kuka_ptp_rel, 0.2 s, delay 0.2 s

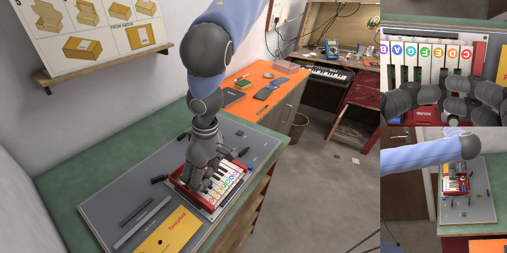R joints 97 24 -111 106 -71 1 106, 706 -45 69, -1 0 -100, 43 90 -1, 3, tips 0 -15 159, 15 11 160, -15 11 160. Torso joints 714. Camera 629 293 524, 25 -75 -60, -96 -29 -4

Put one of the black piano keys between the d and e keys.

PTP_REL {A1 -0.18, A2 -0.16, A3 -0.03, A4 -0.30, A5 -0.05, A6 0.15, A7 -0.13}
GRIP(0.0)
